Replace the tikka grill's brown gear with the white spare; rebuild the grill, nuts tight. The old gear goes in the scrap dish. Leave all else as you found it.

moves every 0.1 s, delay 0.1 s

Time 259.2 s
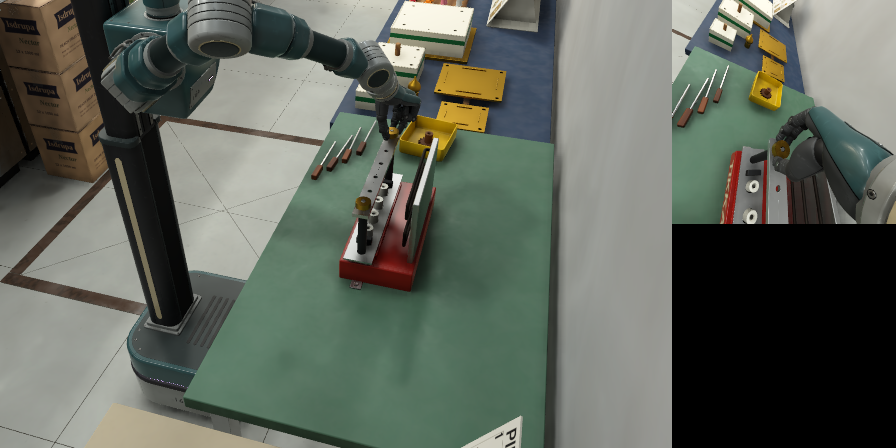C541 R536684539502600500567499575022t513528624i524565625m506565625r490542556l478542551e460599480

hold
R499500502t503515496i499494498m500492498
R499500502499497500500t501506499i500498499m500497499
R499501502499489500500t500499500i500501500m500501500
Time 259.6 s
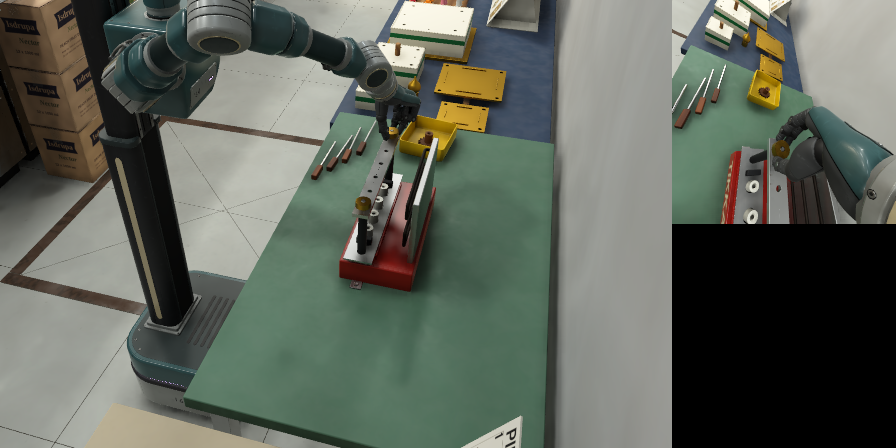C541 R536684539502600500566499575022t514527624i524565625m506565626r490542556l478542551e460598481

R499501502499479500500i500501500
R499501501500463500500t500499500i500502501m500502500
R500501500500450500500t499499500i500503501m500503500
R501501499500444500500t499496500i500506500m500506500r500500501l500500501
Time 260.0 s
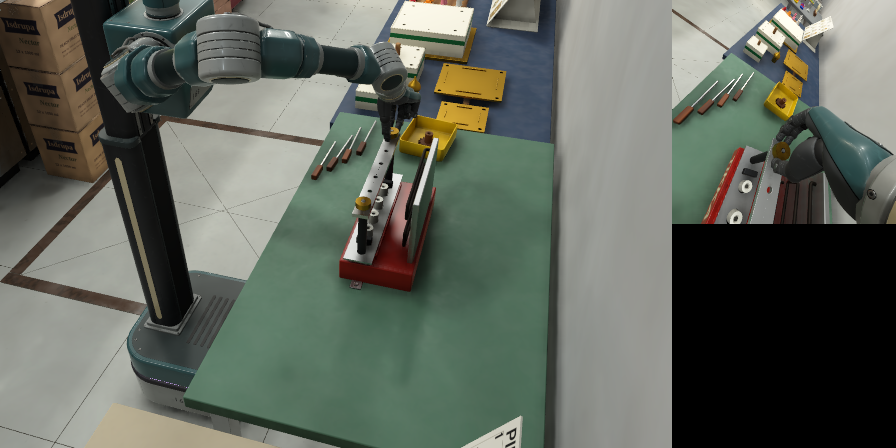C541 R536684539502600499532500595027t515524624i524566625m506567626r490542556l478542551e463609475

R500501501500442501500t500495500i500506500m500506500r500500503l501498503
R498501502499441501500t501496500r500499503l501498506
R498501501499441500500t501499500r500498507l500499503e535519547
R499500501499442500500r500499505l501498503
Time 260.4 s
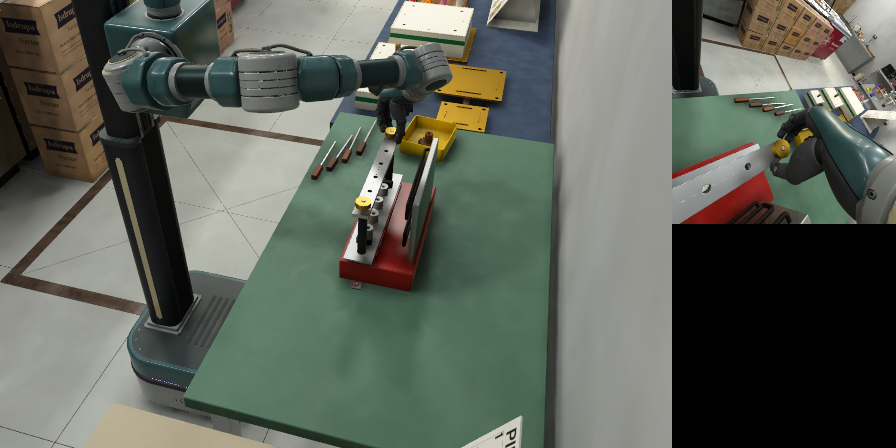C541 R537685539502600501452501588038t514520624i524573626m506573626r490541560l478540555e477626482

R499500501499442500500l501499503
R499500502499442501500r500500502l501499503
R499499502498442501500r500500502e514498553
R499499503498442500500l500500502e506482550
